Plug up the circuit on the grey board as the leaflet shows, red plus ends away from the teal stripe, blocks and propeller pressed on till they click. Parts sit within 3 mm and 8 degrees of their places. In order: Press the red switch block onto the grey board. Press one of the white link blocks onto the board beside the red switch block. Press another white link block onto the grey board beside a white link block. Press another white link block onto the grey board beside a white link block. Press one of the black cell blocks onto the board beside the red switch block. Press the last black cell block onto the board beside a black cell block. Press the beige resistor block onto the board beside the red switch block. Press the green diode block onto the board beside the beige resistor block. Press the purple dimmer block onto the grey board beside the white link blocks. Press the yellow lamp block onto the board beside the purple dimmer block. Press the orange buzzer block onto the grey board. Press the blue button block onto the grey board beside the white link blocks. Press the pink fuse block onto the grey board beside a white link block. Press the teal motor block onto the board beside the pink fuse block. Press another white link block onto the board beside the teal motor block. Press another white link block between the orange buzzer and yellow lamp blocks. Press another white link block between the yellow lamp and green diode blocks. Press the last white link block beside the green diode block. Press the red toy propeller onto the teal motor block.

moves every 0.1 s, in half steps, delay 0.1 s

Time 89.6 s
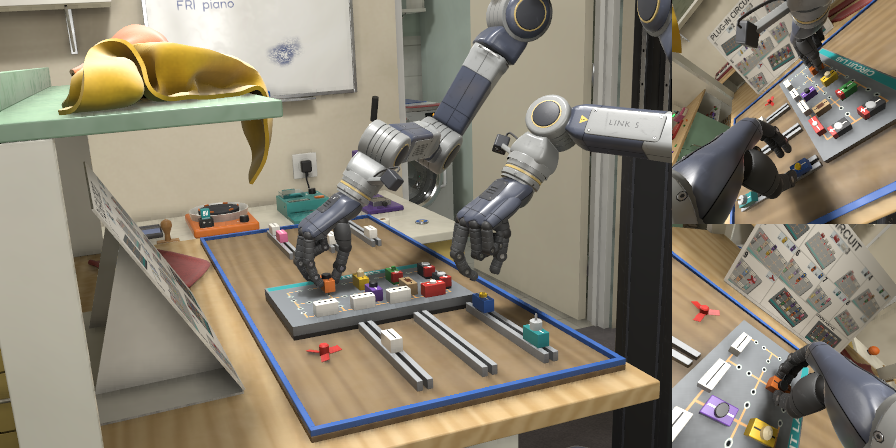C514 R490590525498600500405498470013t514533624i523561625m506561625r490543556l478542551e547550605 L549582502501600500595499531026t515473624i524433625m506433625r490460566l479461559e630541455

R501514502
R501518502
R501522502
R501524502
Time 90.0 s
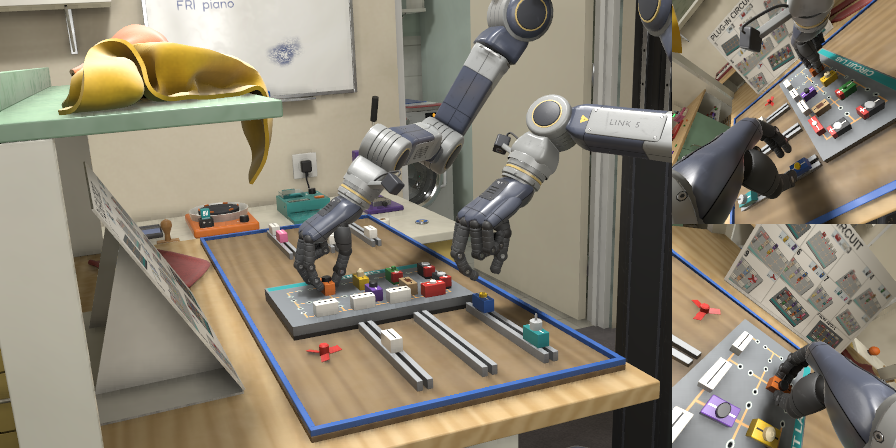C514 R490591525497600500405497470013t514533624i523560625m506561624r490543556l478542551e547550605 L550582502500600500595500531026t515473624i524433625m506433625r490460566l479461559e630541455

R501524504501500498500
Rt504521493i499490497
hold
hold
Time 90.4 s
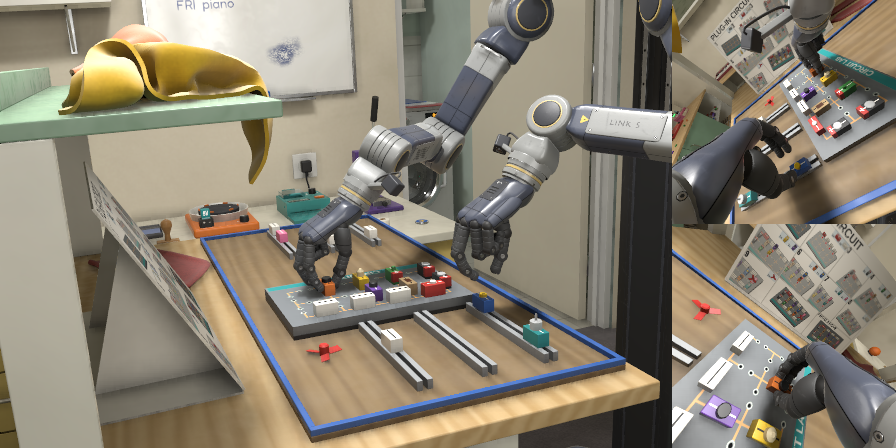C514 R489591524497600499405497470012t514533624i524560625m506560624r490543556l478542551e548550605 L550582502500600500595500531026t515473624i524433625m506433625r490460566l479461559e630541455

R503510503t502513496i499494498m500495498 L500516500
R503500503t500502500i500499500m500499500 L500532500500502500500
R503498503t500499500i500501500m500501500 L500540500
R505494504t500498500i500502500m500502500 L502540501t500497501i500503501m500505500
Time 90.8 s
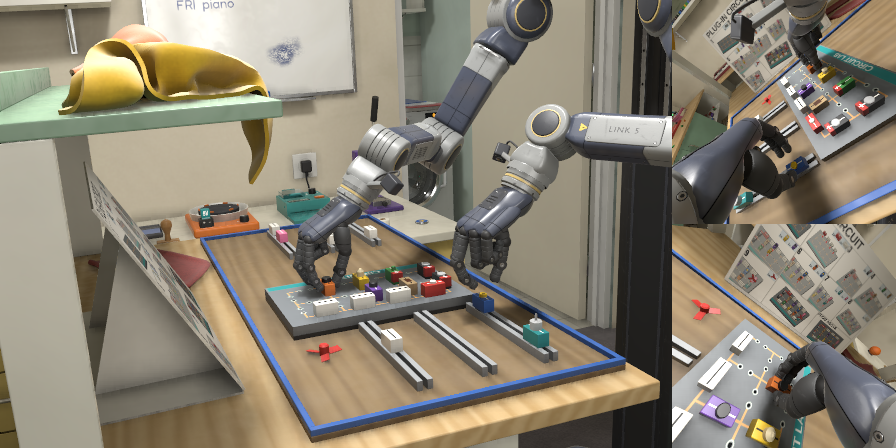C514 R489591525498600500405498470015t514531624i524561625m506561624r490543556l478542551e547551605 L549586502501600500595499530026t515473624i524433625m506433625r490460566l479461559e631541455

R505482504t500497500i499503500m500503500 L503532503t500496501
R503468503t500497500i499503500m500503500 L503522503t500496500i500504500m500505500
R500460508i500502499m500502499 L504514501t500494500i500506500m500506500
R496464520t500498500i500502500m500501500r500500503l500500502 L502508501t500494500i500506500m500505500
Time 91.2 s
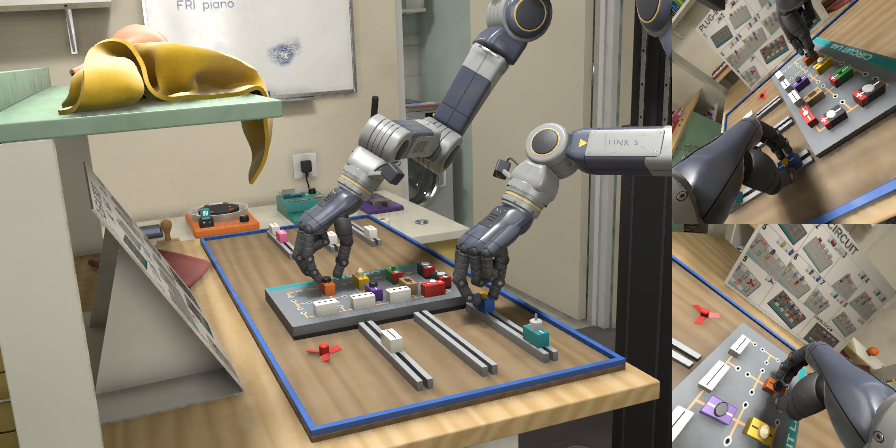C514 R490585525498600500405498470022t514528624i523565625m506565624r490543556l478542551e547550606 L550593502500600500595500530017t515469625i524437626m506438626r490460566l479461559e632541455

R486478550t501498500i500502500m500501501r500499504l501498505 Lt500500499i500506500m500501500
R479494583m500501501r500498507l501497506e521512552 Lt501492497i499504498m500504498
R471502608r500499504l501499503e532516563 Lt501483494i499506497m499507496r500500497l500499498
R468502620501500498500m500501500r500500503l500500502e539518561 L503500503t502477492i498509496m499510495l501500497
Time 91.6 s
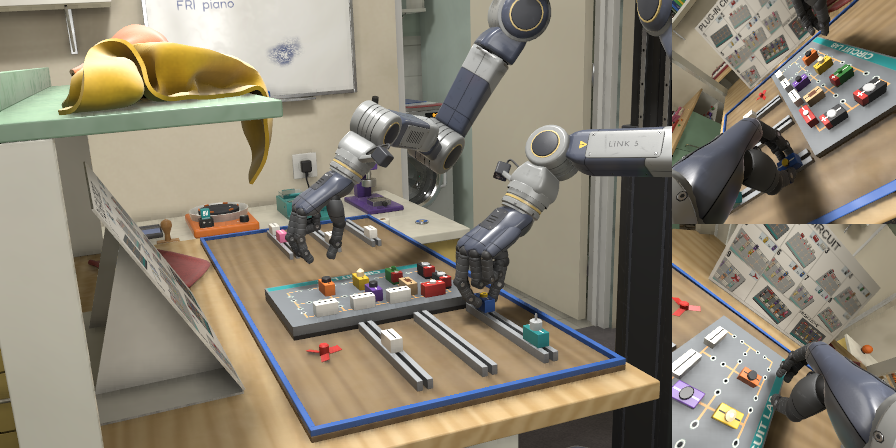C514 R486582538498600500405498470025t515527624i523566625m506566625r490541562l478540556e549551612 L549593502500600500595500530014t515469624i524440626m507440626r490460566l479461559e632541455

R469502624r500500502l500500502e539516555 L501484502r500500497l501500497
R467500624r500500502 L498466501r500500497l501500498
R467502624501500498500 L482450503m499511496l500500498
R467502624r500499501l501500501 L463446506r500500497l500500498
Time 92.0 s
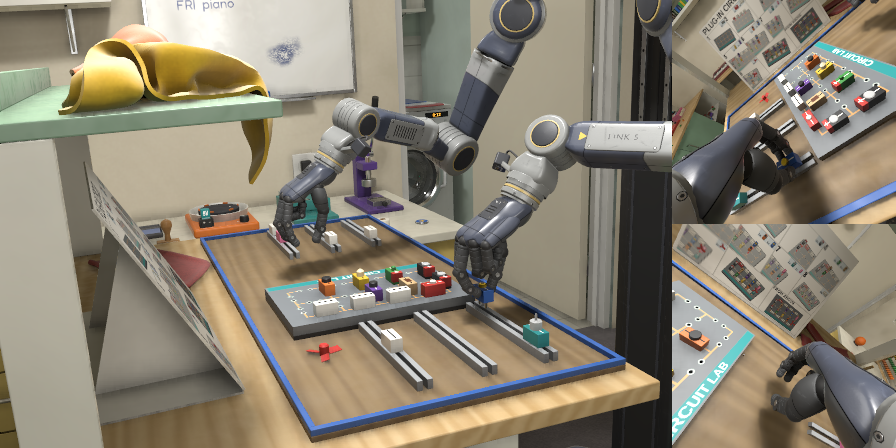C514 R479582565498600500405498470026t515527624i523567625m506567625r490541564l478540558e558555624 L549588502501600500595499531013t515467624i523439625m506440625r491460562l479461556e632541455

R467502626r500499501 L430460511
R467502626501500498500e509490540 L404480516m500510495r500500497l500499498e402524530
R465502623r500500501l500499501 L391496519e390508527
R465500623502500499500r500500501 L384500519e388492522
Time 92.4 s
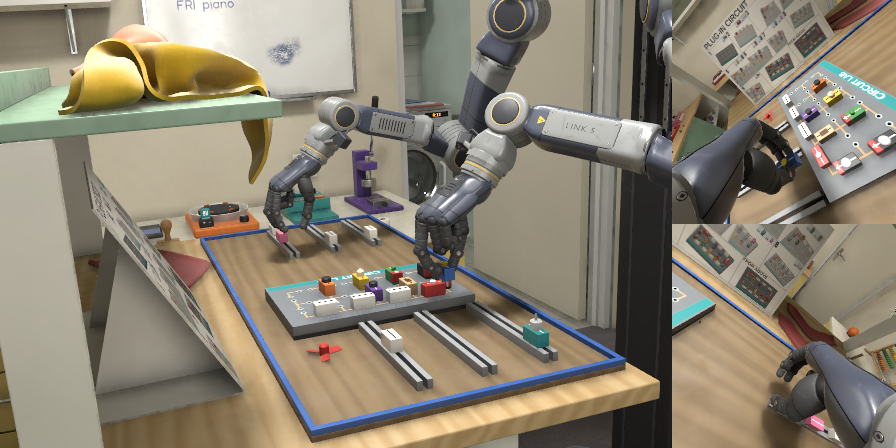C514 R471582595500600500405500470026t515527624i523567625m506567625r490540565l479539559e564554634 L529580505501600500595499530013t515467624i523439625m506440625r491460558l479460553e611546462

R471500617 L382502519i499510496r499499498l500499498e388478520
R474500605 L385502517e395468520
R481500574500500500500 L394500516e406466523
R490498541 L407500513i498510497r500498499l500499499e422468526
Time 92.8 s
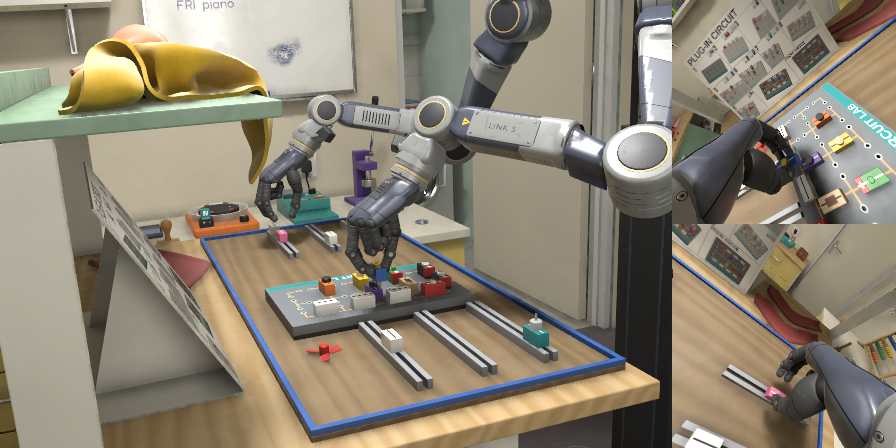C514 R465582617501600500405501470026t515527624i523567625m506567625r490540566l478539560e563551641 L504580510502600500595498530013t515467624i524440625m506440625r490459557l478459551e589540467

R498500514 L435500509e446476520
R501500502 L464504502e472486511
L486516498
L499528498
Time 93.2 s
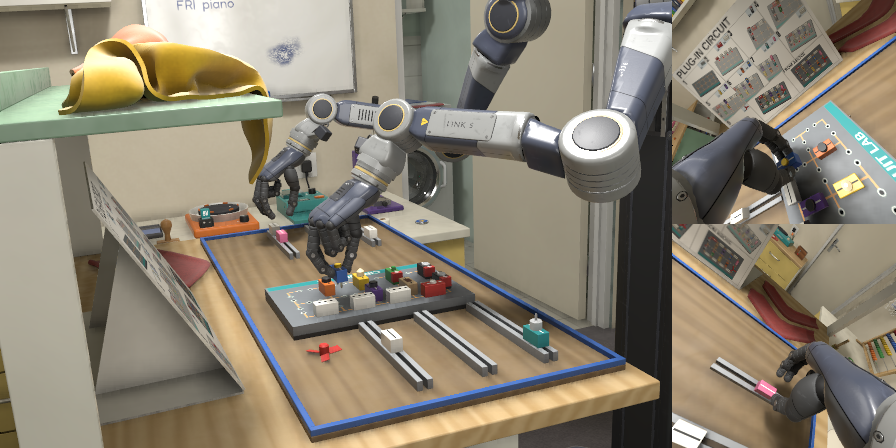C514 R464582620501600500405501470026t515527624i523567625m506567625r490540566l478539560e562551641 L494582511501600500595499530013t515467624i523439625m506440625r490458556l478458551e581537470

L502528499
L503522497
L502512499
L502506499
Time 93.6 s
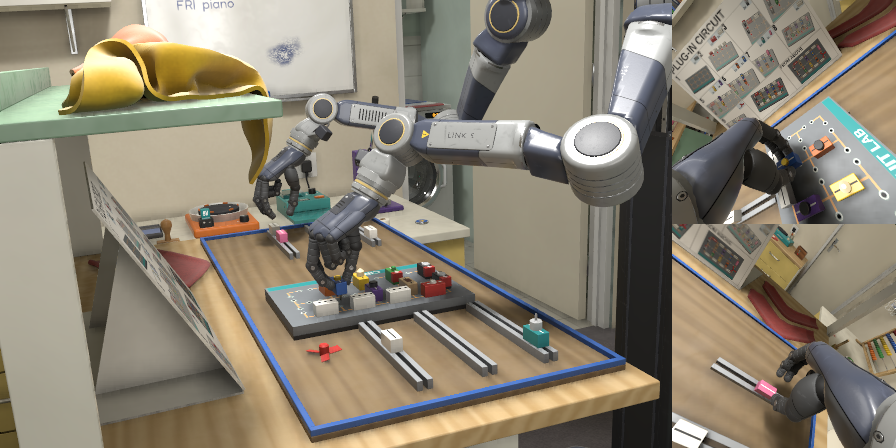C514 R464582619501600500405501470026t515527624i523567625m506567625r490540566l478539560e562551641 L494586511501600500595499530013t515467624i523439625m506440625r490458556l478458551e583539471

L502502499
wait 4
R503500497 L503500497
hold
hold
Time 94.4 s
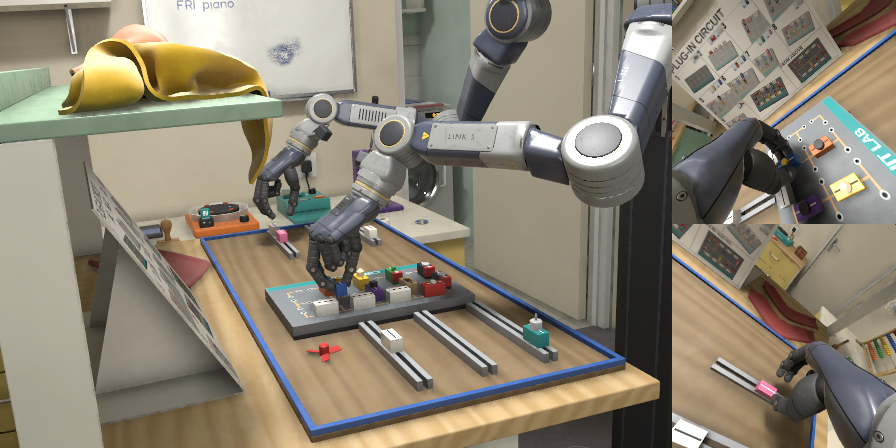C514 R464582619501600500405501470026t515527624i523567625m506567625r490540566l478539560e562551641 L494586511501600500595499530013t515467624i523439625m506440625r490458556l478458551e583539471

hold
L502502499
L501508498499502502500
L501512496499504504500
L501514496
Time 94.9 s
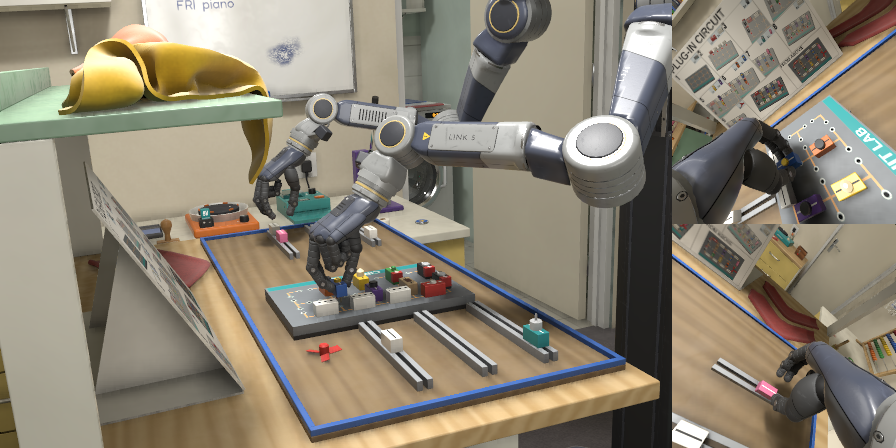C514 R465582619501600500405501470026t515527624i523567625m506567625r490540566l478539560e562551641 L494587511500600500595500530013t515467624i523439625m506440625r490458556l478458551e583539471

L503514497
L502514499499500502500
L502514499
L502516499
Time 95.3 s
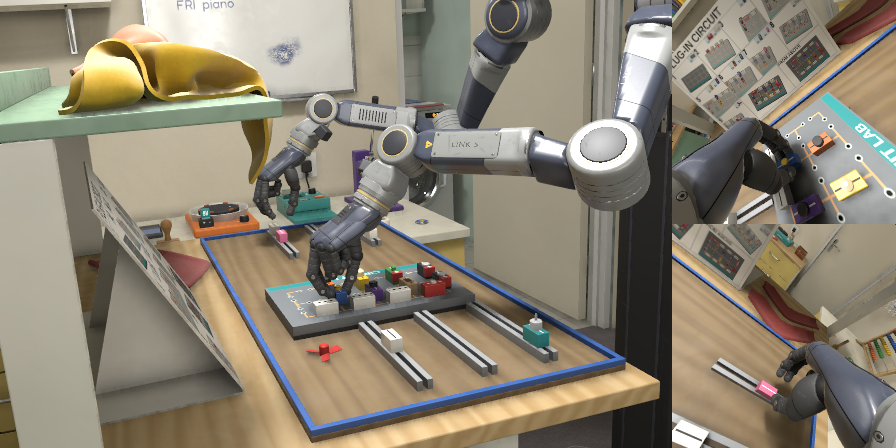C514 R465582619501600500405501470026t515527624i523567625m506567625r490540566l478539560e562551641 L494590510498600499596502529013t515467624i523439625m506440625r490458556l478458551e585541471

L502516499
L502518499
L502522499
L503522497
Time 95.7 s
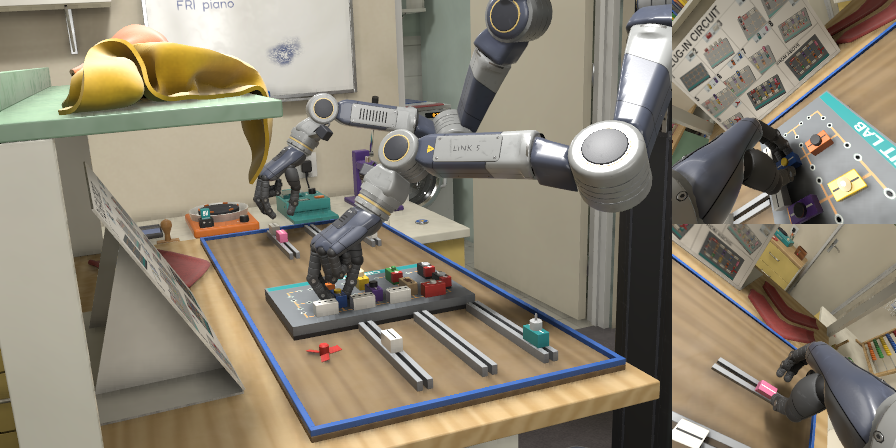C514 R465582619501600500405501470026t515527624i523567625m506567625r490540566l478539560e562551641 L494591511498600499596502529013t515467624i523440625m506440625r490458556l478458551e585541471

L503524497
hold
hold
hold
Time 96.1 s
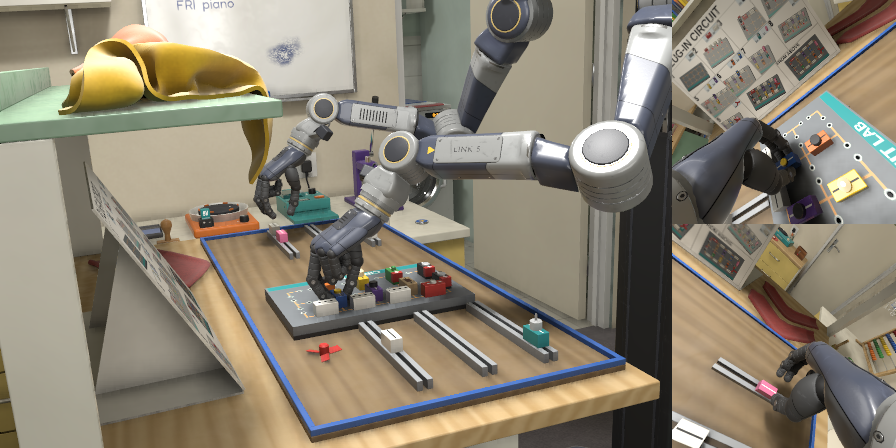C514 R465582619501600500405501470026t515527624i523567625m506567625r490540566l478539560e562551641 L494591510497600500596503528012t515468624i523440625m506441624r490458556l478458551e585541472

R501516498 L503512497t501489497i499505499m500505499
R501530498500498500500 L503502497t500499500i500499500m500500501
R501540496 L505498497t500501500i500499500m500499500
R501540496499498502500t500504500i501497500m500496500 L507494498t500502500i500497500m500497500
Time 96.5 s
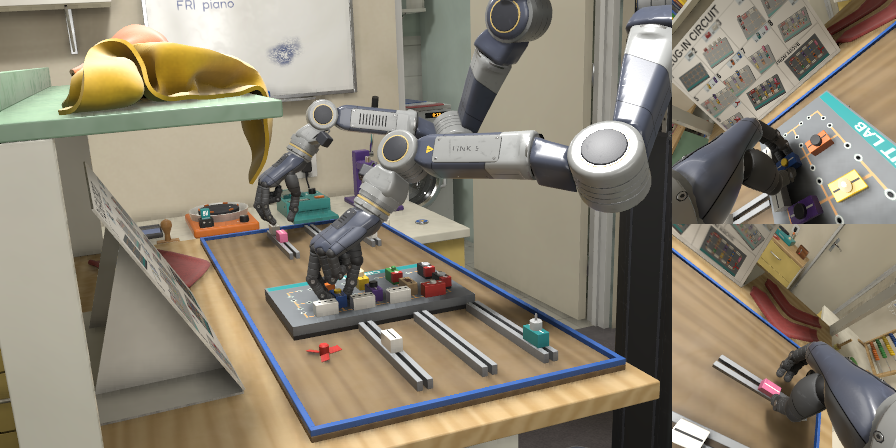C514 R464586619501600500405501469026t515527624i523567625m506567625r490540566l478539560e563551640 L494591510498600499596502529015t515469624i523439625m506440625r490458556l478458551e585541472

R503534497t500505500i501496500m500495500 L509480498t500503500i500496500m500496499
R504522499i500496500 L514464496t500504500
R504512501t500504500i500496500m500495500 L535452479t500502500i500498500m500498500
Rt500504500i500496500m500495500 L560450463t500501500i500498500m500497501r500500503l500502504e544498461
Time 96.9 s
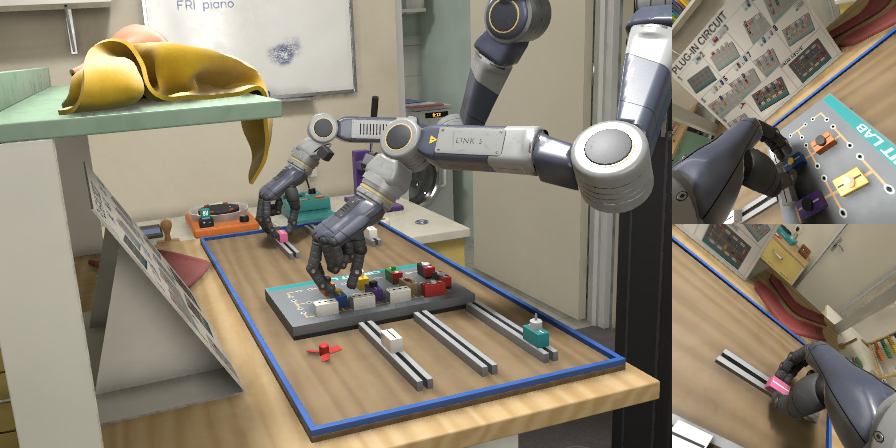C514 R464593619500600500405500468017t515531624i524563625m506562625r490540566l478539560e565553639 L497584508498600499596502529023t515473624i523435625m506436624r490458556l478458551e588541469

R502502499t500499500i499500500m501500500 L584468447501498498500r500501504l500501503
Rt501508497i499497499m500498498r500500499l501500499 L599486437i500498500r500502507l501502506
Rt502516495i499494498m499494497r500500497l501500497 L606498434m500499500r500500504l501501503e615522474
R502498499t502521493i499491497m499490496 L608500435501500498500r500500504l500500502e621512478
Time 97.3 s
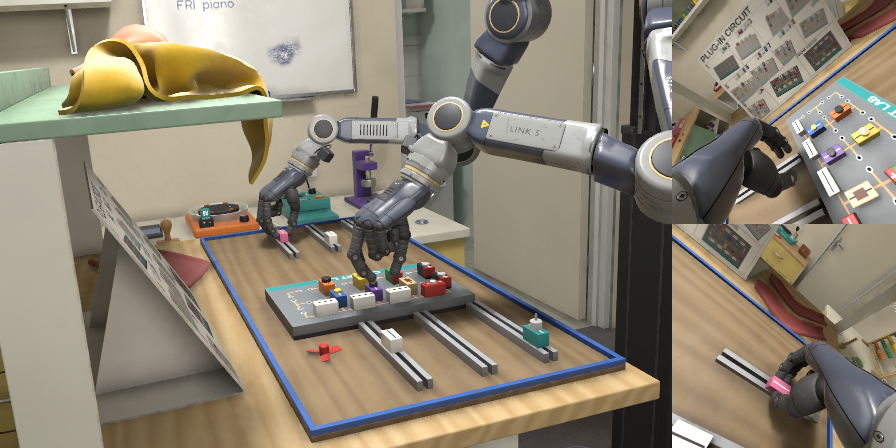C514 R464593619500600500405500468014t515533624i523562625m506561625r490540565l479539559e565553639 L517579496498600499595502530025t515473624i523433625m506433625r490459562l479461556e609545461

R502486499i499490497r500500497l501500497 L608502435501500496500r500500502l500500502e625502485
R501472496i498489496r500500497l501500497 L608502435r500500502l500501502e626488488
R505468483m500490495 L608502433r500500502l501501503e628472488
R507472460r500500497l500500498 L608502433501498496500e627458490
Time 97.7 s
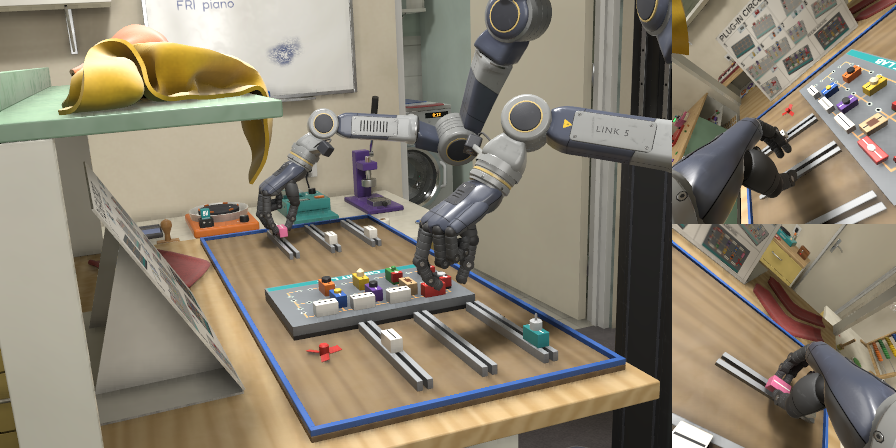C514 R465588617500600500405500468013t515533624i523561625m506561625r490540561l479539555e564552639 L540579481499600500595501530026t515473624i523433625m506433625r490459565l479461559e637543459

R513484425i499490497m499490496r500501497l500500498 L603504438r500501501e619442492
R517496397 L592504445e604416479
R519502381t501520493r500501497l500501498 L567504461e569420476
R520502377 L538502477e534446483
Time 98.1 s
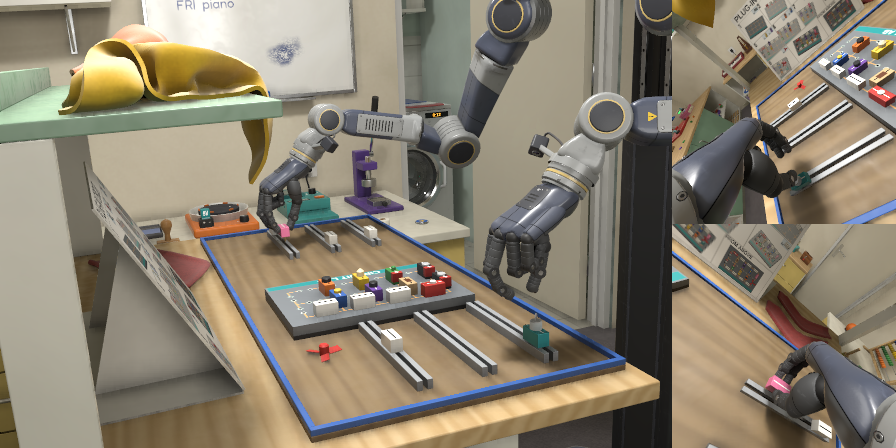C514 R467586600500600500405500468013t515533624i524561625m506561625r490541559l479539553e563553636 L557579470500600500595500531026t515473624i523433625m506433625r490460566l479461560e656532457

R521502375 L515502492e511476491
R518502376r500501499l500501499
R518502378
R520502379
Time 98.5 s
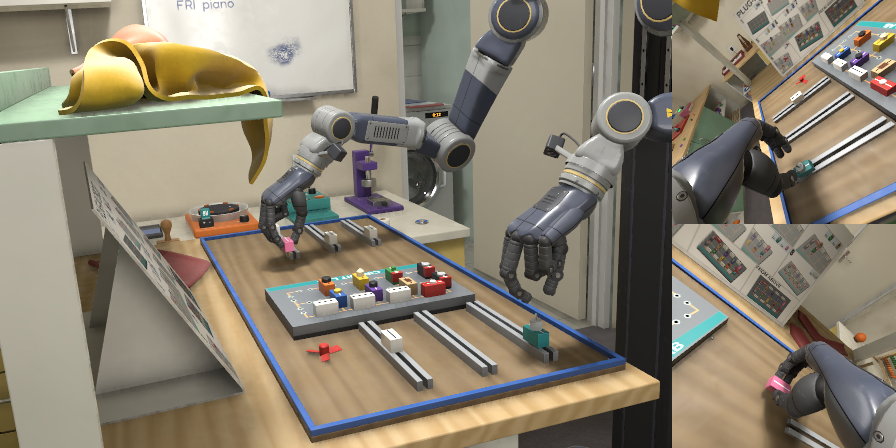C514 R471586573500600500405500468013t515533624i524561625m506561625r490542557l478540551e557554628 L560579468501600501595499531026t515473624i523433625m506433625r490460566l479461560e661525455

R522500377r499501499l500501499e455480454
R522500377e451476447
R520500379e451474436 L502502501
R520502379e456472427
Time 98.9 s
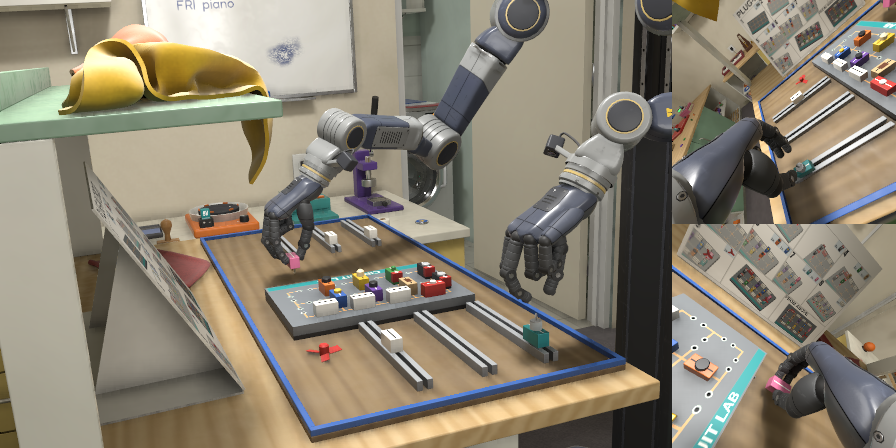C514 R475586542500600501405501468013t515533624i524561625m506561625r490543556l478542550e545549614 L560579468501600501595499531026t515473624i523433625m506433625r490460566l479461560e661525455

R520500377e460466420
R520500379e466462414
R517500388e474462414
R516500405e485464419
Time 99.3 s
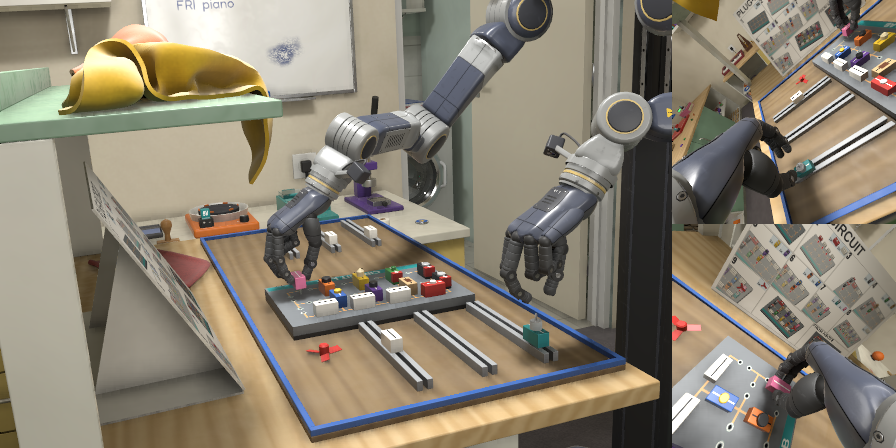C514 R479586518500600501405501468013t515533624i524561625m506561625r490543556l478542550e539543600 L560579468501600501595499531026t515473624i523433625m506433625r490460566l479461560e661525455

R512500435e494472442
R508500465
R503500488
hold
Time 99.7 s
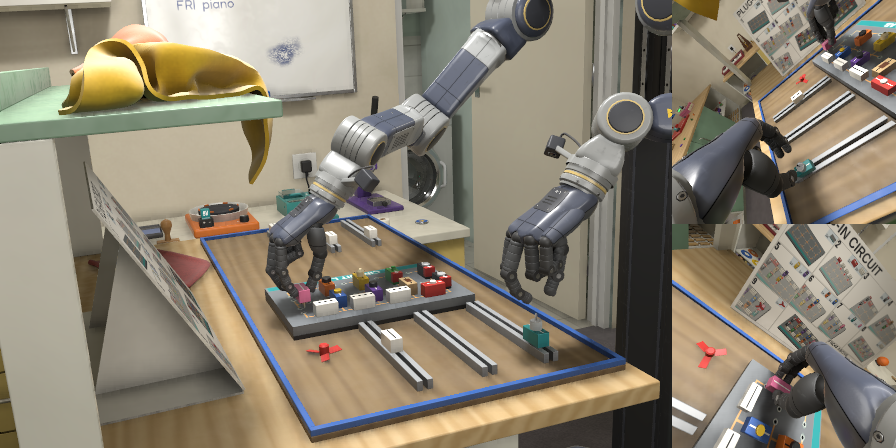C514 R481586506500600501405500468013t515533624i524561625m506561625r490543556l478542550e537537587 L560579468501600501595499531026t515473624i523433625m506433625r490460566l479461560e661525455

hold
hold
hold
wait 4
R500502506500502500500 L501500504
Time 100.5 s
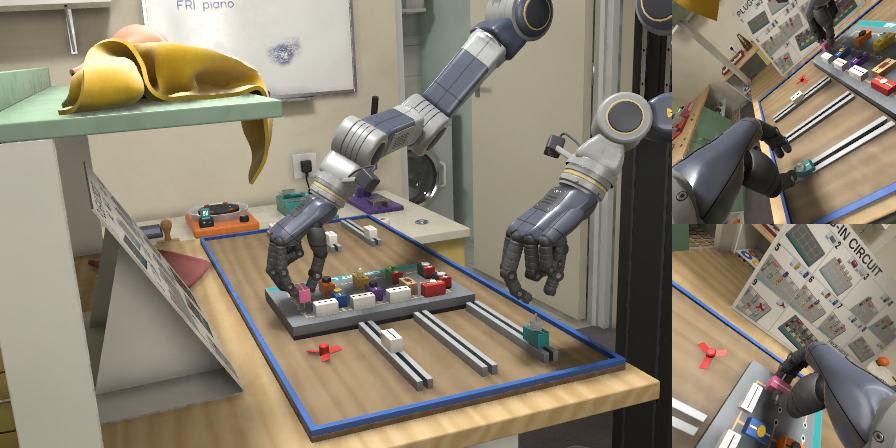C514 R480586506500600500405500468013t515533624i524561625m506561625r490543556l478542550e537537587 L560579468501600501595499531026t515473624i523433625m506433625r490460566l479461560e661525455

hold
hold
hold
R499504502499498502500
R499508504496498505500
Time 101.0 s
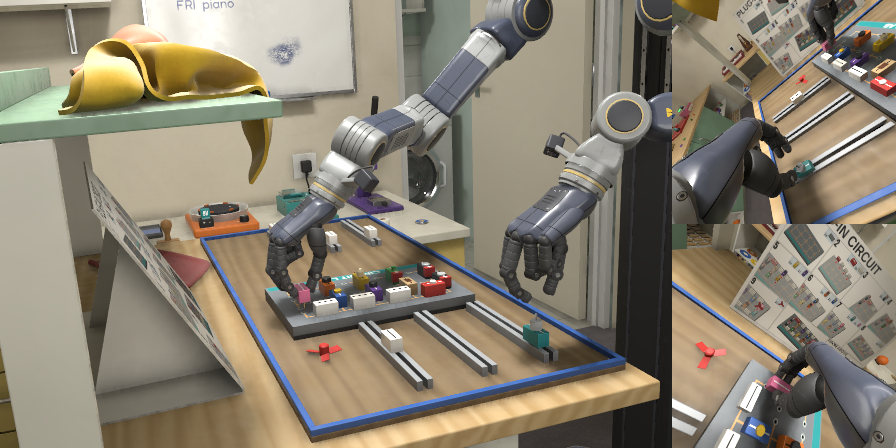C514 R480586506500600500405500469013t515533624i524561625m506561625r490543556l478542550e537537587 L560579468501600501595499531026t515473624i523433625m506433625r490460566l479461560e661525455

R499514504496500505500
R501514502
R502514501
R501518502
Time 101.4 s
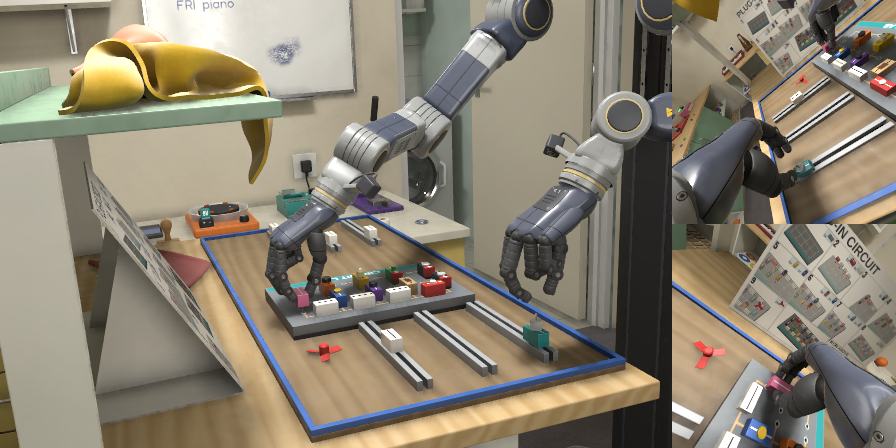C514 R480588506497600499405497469013t515533624i524561625m506561625r490543556l478542550e538539588 L560579469501600501595499531026t515473624i523433625m506433625r490460566l479461560e661525455

R501522502
R503524503
R503526503
R503528505t503519494r500501500
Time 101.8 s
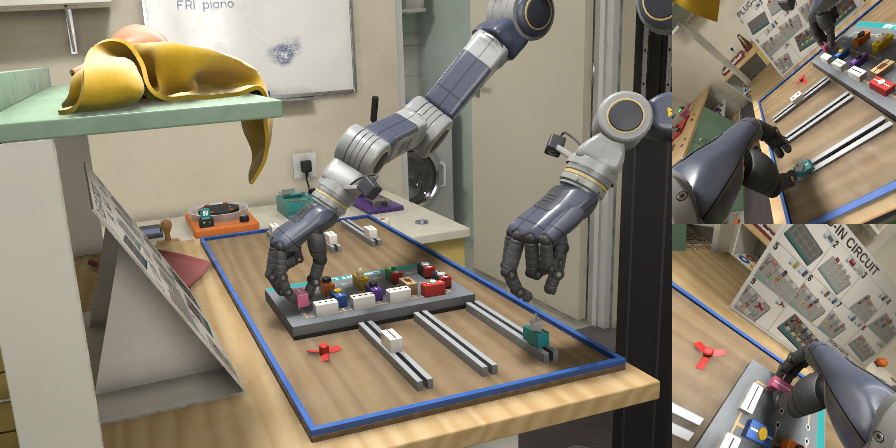C514 R480588506496600498405496469012t514533624i524561625m506561625r490543556l478542550e538539588 L560579469501600501595499531026t515473624i523433625m506433625r490460566l479461560e661525455

R503528505t503520493
R503530505
hold
hold
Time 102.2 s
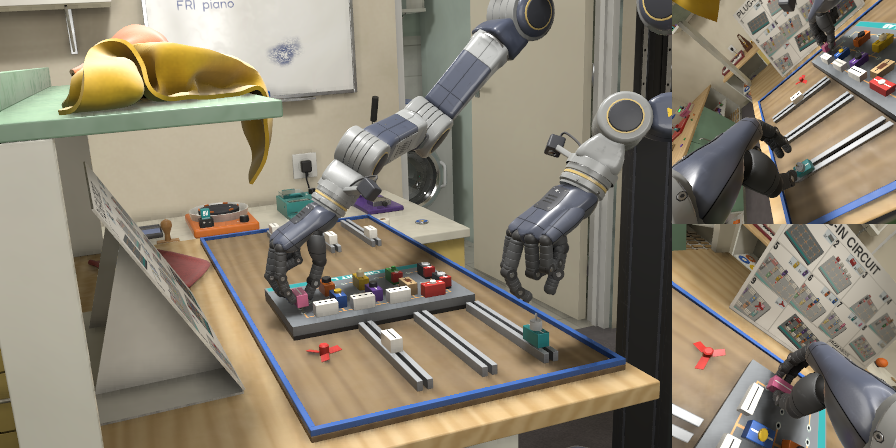C514 R479589506496600498405496468013t514533624i524560625m506560625r490543556l478542550e539539588 L560579469501600501595499531026t515473624i523433625m506433625r490460566l479461560e661525455

hold
R501500502501500498500
R503496503
R503498503
R503494505
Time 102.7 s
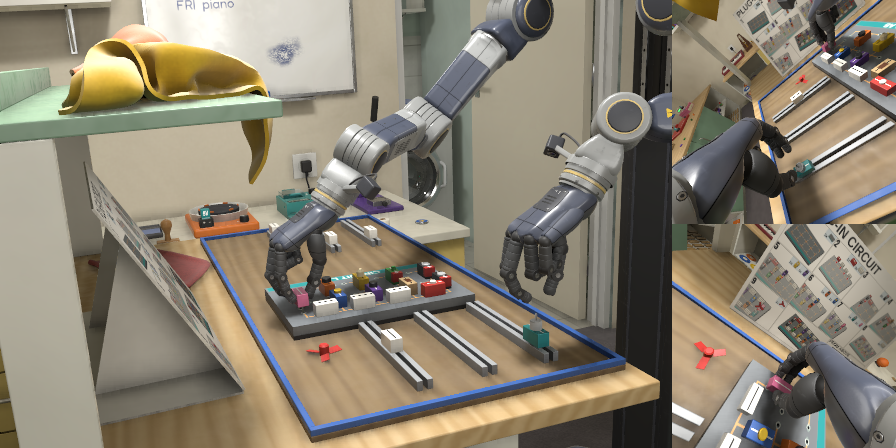C514 R479589506497600498405497468013t515533624i524561625m506561625r490543556l478542550e539539588 L560579468501600501595499531026t515473624i523433625m506433625r490460566l479461560e661525455

hold
hold
hold
hold
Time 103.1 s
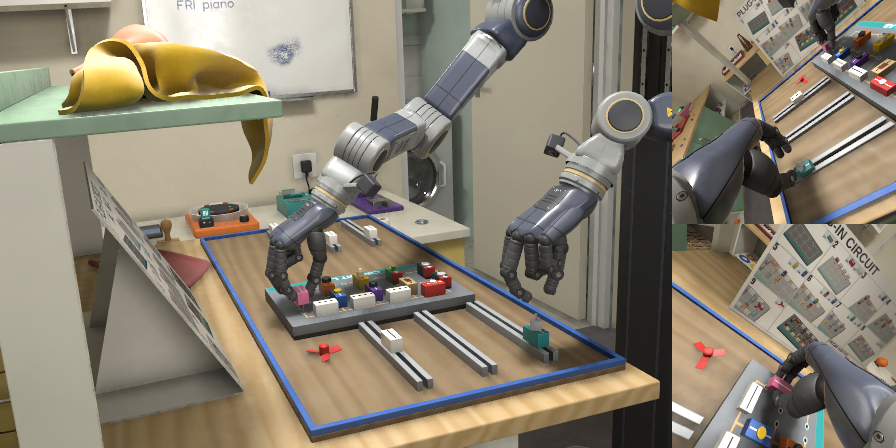C514 R480588506497600498405497468013t515533624i524561625m506561625r490543556l478542550e538539588 L560579468501600501595499531026t515473624i523433625m506433625r490460566l479461560e661525455

R502502501
R504506501499500504500
R506512500500500508500
R506514502
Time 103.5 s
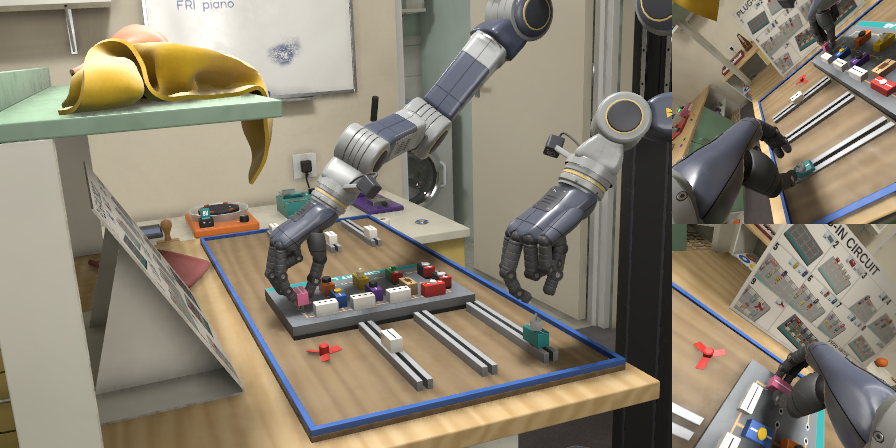C514 R480588506496600498405496468013t515533624i524561625m506561625r490543556l478542550e539539588 L560579468501600501595499531026t515473624i523433625m506433625r490460566l479461560e661525455

R503514503
R501516502499500502500
R501516502
R501514502
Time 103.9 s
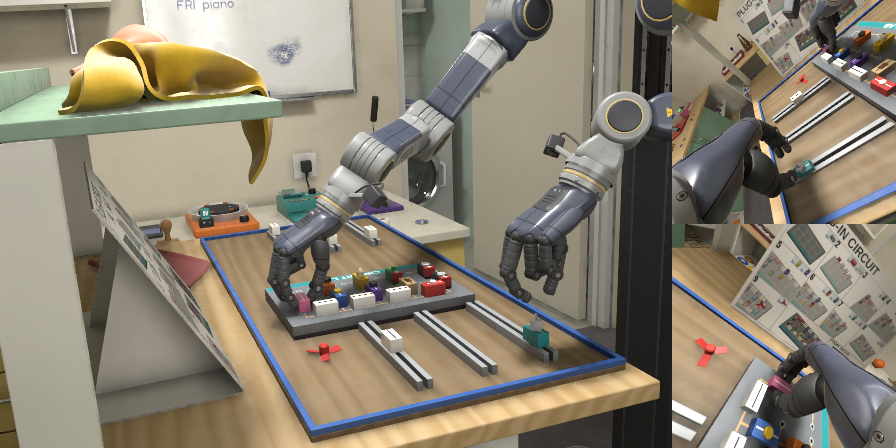C514 R480591506493600498405492468013t515533624i524561625m506561625r490543556l478542550e540540588 L560579468501600501595499531026t515473624i523433625m506433625r490460566l479461560e661525455

R501518504
R501522504501500498500
R501526504
R501526504
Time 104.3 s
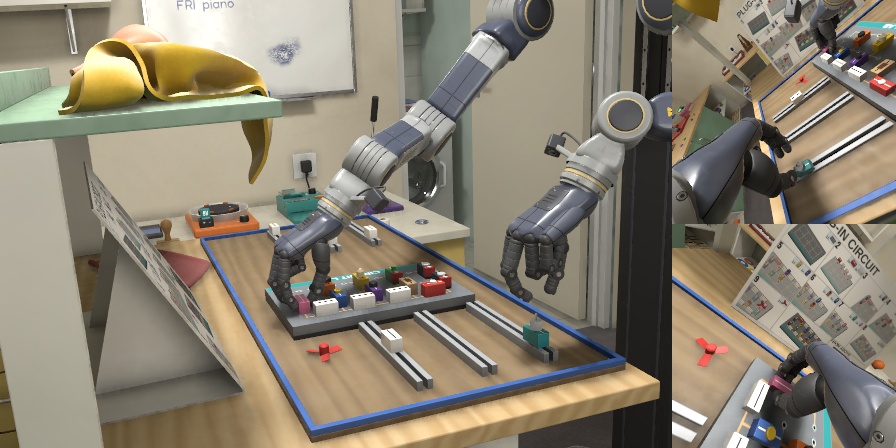C514 R480592505492600498406492468013t515533624i524561625m506560625r490543556l478542550e540540588 L561579469501600501595499531026t515473624i523433625m506433625r490460566l479461560e661525455

R503526505
hold
hold
R503514505t501510497i499495498m500495498 L499520502e495494495
R503504505t501500500i500499500m500499500 L499540502498500499500e493488488
